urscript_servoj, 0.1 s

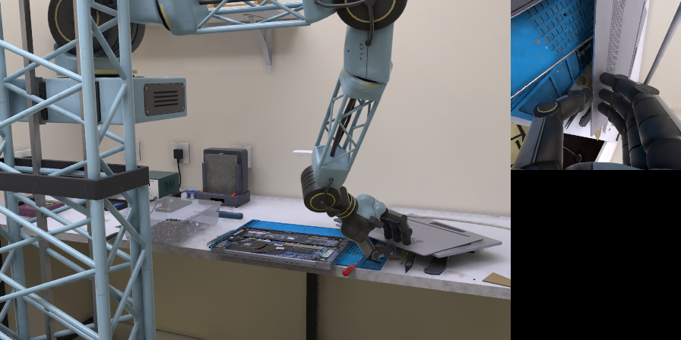R joints 84 81 31 118 -13 -55 -43, 523 -482 51, 66 -47 -58, 48 -34 81, 9, tips 0 -18 175, 30 14 178, 0 15 178, -30 15 178. Torso joints 672. Camera -780 -683 458, 90 39 -17, 40 -92 -1
servoj([1.4722, 1.4200, 0.5438, 2.0607, -0.2265, -0.9654, -0.7578])
rq_move(239)
set_thumb([0.000, -0.018, 0.175])
set_index([0.030, 0.014, 0.178])
set_middle([0.000, 0.015, 0.178])
set_ring([-0.030, 0.015, 0.178])
set_torso([0.672])

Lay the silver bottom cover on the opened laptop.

rq_move(255)
set_thumb([0.000, -0.005, 0.170])
set_index([0.030, 0.006, 0.176])
set_middle([0.000, 0.007, 0.176])
set_ring([-0.030, 0.006, 0.176])
